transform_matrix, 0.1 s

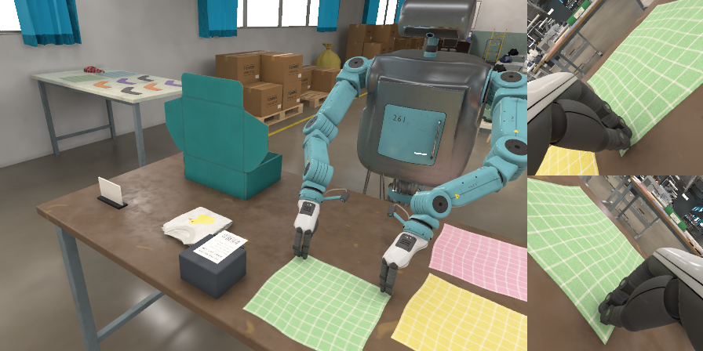R 700 -99 816, 16 3 -99, 97 18 16, 0, tips 14 44 125, 22 50 125, 4 48 125. L 701 123 817, 15 -2 -99, -98 14 -15, 0, tips 14 -43 125, 22 -50 125, 4 -47 125. Base. Camera 1413 230 1395, -76 -50 -42, -56 83 3
right matrix: -0.180 0.971 0.159 0.700 0.984 0.178 0.029 -0.099 0.000 0.162 -0.987 0.816; gripper: 0.000; thumb: 0.014 0.044 0.125; index: 0.022 0.050 0.125; middle: 0.004 0.048 0.125
left matrix: -0.139 -0.979 0.151 0.701 -0.990 0.137 -0.025 0.123 0.003 -0.153 -0.988 0.817; gripper: 0.000; thumb: 0.014 -0.043 0.125; index: 0.022 -0.050 0.125; middle: 0.004 -0.047 0.125
base: 0.000 0.000 0.000

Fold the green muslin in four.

right matrix: -0.180 0.972 0.150 0.699 0.984 0.178 0.029 -0.099 0.002 0.153 -0.988 0.816; thumb: 0.017 0.060 0.119; index: 0.020 0.037 0.121; middle: 0.004 0.044 0.123
left matrix: -0.139 -0.979 0.147 0.699 -0.990 0.137 -0.025 0.123 0.004 -0.149 -0.989 0.816; thumb: 0.017 -0.061 0.118; index: 0.020 -0.037 0.119; middle: 0.005 -0.041 0.122
